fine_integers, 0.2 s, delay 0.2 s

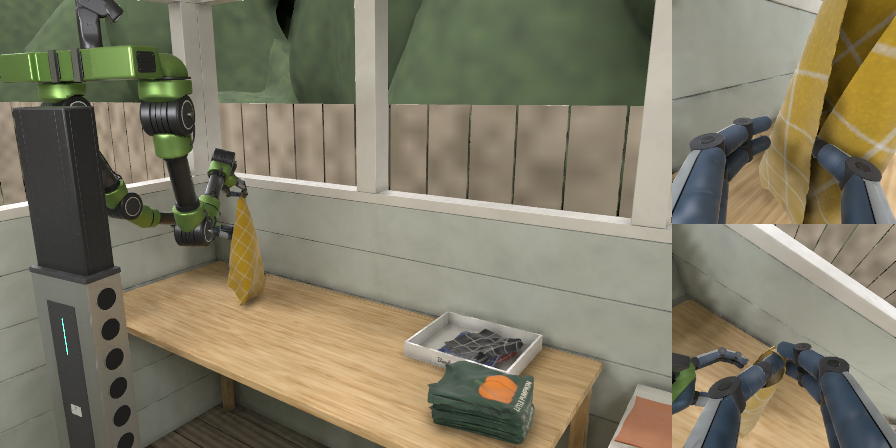R 618 -26 1244, 83 0 -56, 30 -85 44, 0, tips 0 -7 146, 12 1 147, -12 4 148. L 645 16 1058, 56 -78 -28, -81 -59 0, 26, tips 0 22 145, 12 -21 147, -12 -21 147. Base. Camera -1069 -1408 1659, 84 48 -25, 49 -87 -2
61784,-2583,124418,24689,7054,13115,0,0,-662,14600,1152,149,14712,-1151,399,14786,64542,1591,105837,19180,-9777,14325,2637,0,2228,14544,1152,-2143,14681,-1152,-2095,14689,0,0,0

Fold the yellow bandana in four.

61781,-2585,124425,24684,7058,13111,0,0,431,14088,1152,-648,14348,-1152,-625,14323,63944,2208,101562,19956,-9664,14126,2613,0,2268,14558,1152,-2132,14687,-1152,-2084,14694,-10,-23,0
